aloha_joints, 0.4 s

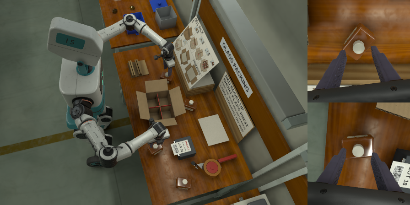R joints 118 60 -124 100 -77 78 -70, 457 -343 961, -1 3 -100, 97 25 0, 56. L joints 103 29 -109 74 -80 79 -116, 578 200 963, 8 3 -100, -36 93 0, 56. Torso joints 382. Base. Camera 339 -853 2454, 7 47 -88, 100 -7 5
[1.796, 0.512, -1.905, 1.299, -1.399, 1.376, -2.027, 0.44, 2.054, 1.049, -2.165, 1.743, -1.337, 1.360, -1.227, 0.44, 0.382, 0.000, 0.000, 0.000]

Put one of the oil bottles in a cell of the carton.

[1.797, 0.512, -1.905, 1.300, -1.399, 1.376, -2.025, 0.44, 1.920, 1.053, -2.132, 1.740, -1.411, 1.285, -1.211, 0.44, 0.382, 0.000, 0.000, 0.000]
